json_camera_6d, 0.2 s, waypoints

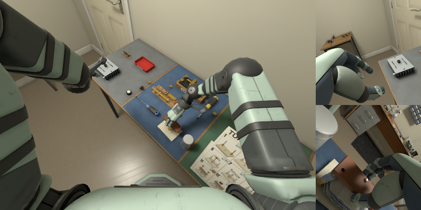R 74 90 722, -13 53 84, -76 49 -43, 35, tips 12 14 104, 19 62 105, 6 62 106, -8 36 47. L -262 -135 574, 19 -1 98, 81 57 -15, 18, tips 13 -18 105, 13 -61 106, 6 -37 62, -9 -34 55. Base. Head 0 58. Camera 746, 0 -53 -85
{"right": {"position": [0.074, 0.090, 0.722], "rotation": [0.635, 0.694, -0.339, -0.761, 0.487, -0.430], "gripper": 0.035, "thumb": [0.012, 0.014, 0.104], "index": [0.019, 0.062, 0.105], "middle": [0.006, 0.062, 0.106], "ring": [-0.008, 0.036, 0.047]}, "left": {"position": [-0.262, -0.135, 0.574], "rotation": [0.560, -0.820, -0.117, 0.807, 0.572, -0.147], "gripper": 0.018, "thumb": [0.013, -0.018, 0.105], "index": [0.013, -0.061, 0.106], "middle": [0.006, -0.037, 0.062], "ring": [-0.009, -0.034, 0.055]}, "base": [0.000, 0.000, 0.000], "head": [0.001, 1.013]}

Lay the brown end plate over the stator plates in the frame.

{"right": {"position": [0.075, 0.090, 0.724], "rotation": [0.636, 0.693, -0.338, -0.760, 0.487, -0.430], "gripper": 0.020, "thumb": [0.014, 0.028, 0.102], "index": [0.019, 0.054, 0.103], "middle": [0.005, 0.056, 0.104], "ring": [-0.008, 0.036, 0.047]}, "left": {"position": [-0.262, -0.135, 0.574], "rotation": [0.560, -0.820, -0.117, 0.807, 0.572, -0.146], "gripper": 0.018, "thumb": [0.013, -0.018, 0.105], "index": [0.012, -0.061, 0.105], "middle": [0.006, -0.037, 0.062], "ring": [-0.009, -0.034, 0.055]}, "base": [0.000, 0.000, 0.000], "head": [-0.002, 1.011]}
